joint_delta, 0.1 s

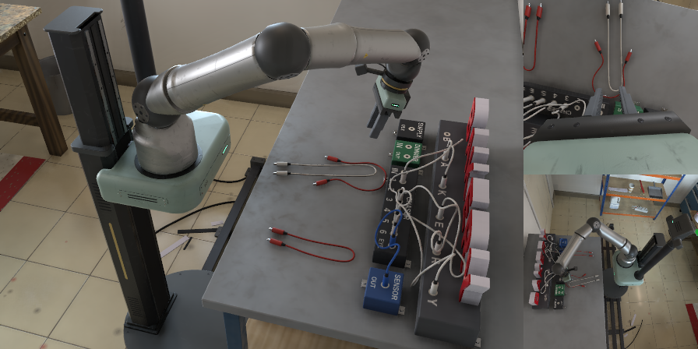R joints 20 55 66 91 -43 82 37, 509 173 966, -27 -8 -96, -29 96 0, 30. Torso joints 532. Base. Camera 589 -947 1764, -24 72 -65, 96 28 -4

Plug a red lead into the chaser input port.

R486524485489516562457500 B500500500
